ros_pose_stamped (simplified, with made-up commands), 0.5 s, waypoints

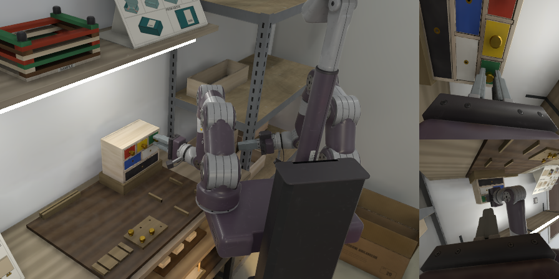R 421 0 211, 26 93 -26, -96 28 1, 0. L 534 312 187, 72 69 0, 1 -1 100, 19. Base. Camera -866 490 1042, 83 -23 -51, -22 -97 8
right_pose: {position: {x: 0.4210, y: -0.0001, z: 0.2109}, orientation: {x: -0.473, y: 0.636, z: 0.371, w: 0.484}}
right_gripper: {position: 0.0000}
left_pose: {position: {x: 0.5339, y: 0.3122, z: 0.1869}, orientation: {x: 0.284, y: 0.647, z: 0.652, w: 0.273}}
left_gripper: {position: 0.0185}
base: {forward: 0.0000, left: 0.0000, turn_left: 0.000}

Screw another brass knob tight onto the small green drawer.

right_pose: {position: {x: 0.4212, y: -0.0001, z: 0.2109}, orientation: {x: -0.473, y: 0.636, z: 0.371, w: 0.484}}
right_gripper: {position: 0.0004}
left_pose: {position: {x: 0.5327, y: 0.3112, z: 0.1864}, orientation: {x: 0.573, y: 0.414, z: 0.701, w: -0.095}}
left_gripper: {position: 0.0003}
